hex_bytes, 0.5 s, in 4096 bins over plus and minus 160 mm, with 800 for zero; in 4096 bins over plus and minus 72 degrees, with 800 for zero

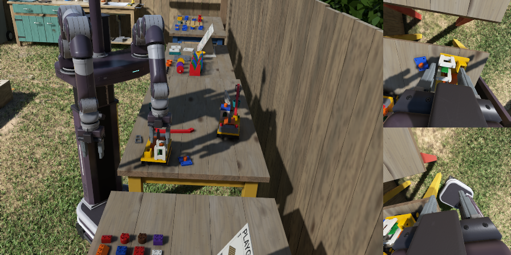R -374 756 1191, 0 100 0, -100 0 8, 56. L -108 725 1273, 0 100 -1, -100 0 7, 56. Base. Camera 1677, 2 46 89, 100 -4 0

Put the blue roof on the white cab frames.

80080080080080080068C76E7277028017FC7AD413800800800
